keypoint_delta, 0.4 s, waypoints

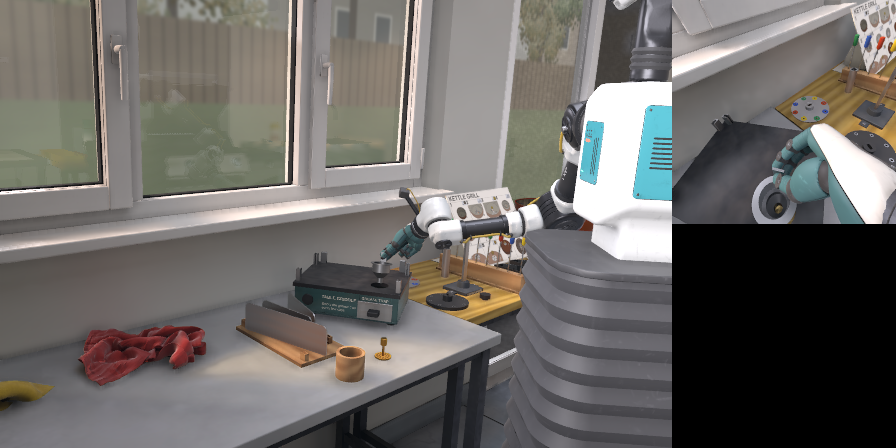R 162 456 1645, -68 73 5, 26 17 95, 0, tips 15 39 124, 24 53 125, 6 54 125, -10 42 56, -22 42 51. Base. Camera 1394, 1 22 98, 100 -4 0

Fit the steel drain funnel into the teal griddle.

R499535502500499494499500494t501513496i498495498m500493496r499500500l501499501 B500500500
